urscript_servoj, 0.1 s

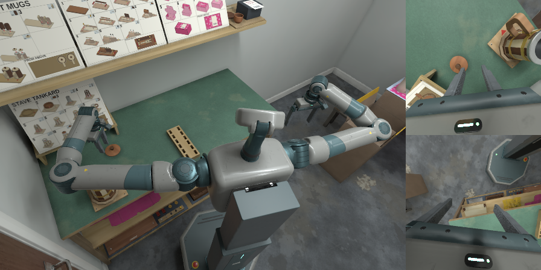R joints 48 89 -21 136 -71 109 -130, 336 -447 296, 0 0 -100, 0 100 0, 128. L joints 97 84 -100 97 91 -87 84, 484 614 154, -1 -1 -100, -94 34 0, 50. Torso joints 753. Base. Camera -361 321 1226, 60 -19 -78, -24 -97 6
servoj([0.8366, 1.5485, -0.3728, 2.3681, -1.2382, 1.8995, -2.2764]) # right
rq_move(0) # right
servoj([1.6946, 1.4632, -1.7483, 1.6992, 1.5856, -1.5168, 1.4610]) # left
rq_move(156) # left
set_torso([0.753])
set_base([0.000, 0.000, 0.0000])

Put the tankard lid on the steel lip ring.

servoj([0.8345, 1.5525, -0.3738, 2.3692, -1.2382, 1.8946, -2.2782]) # right
servoj([1.6466, 1.3169, -1.8211, 1.5419, 1.5964, -1.3861, 1.4467]) # left
set_base([0.000, 0.000, -0.0001])
